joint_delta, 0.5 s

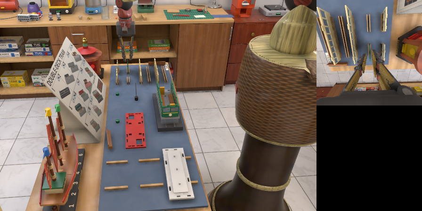R joints 21 57 23 50 0 50 54, 744 -270 100, -1 0 -100, 97 26 -1, 18. Torso joints 418. Base. Camera 362 1057 711, 13 -82 -56, -99 -17 1

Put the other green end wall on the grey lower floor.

R498502500499500499502500 B500500500
